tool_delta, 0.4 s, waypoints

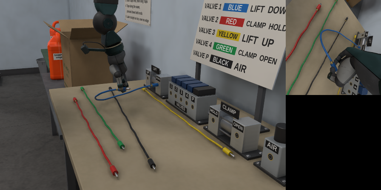R -63 312 955, 27 82 -50, 13 48 86, 0, tips 18 37 105, 18 59 106, 7 45 63. Base. Camera 406, 0 32 95, 100 -1 0

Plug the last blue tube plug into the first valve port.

R431565492502491449499t503517490i503484491m500500500 B500500500
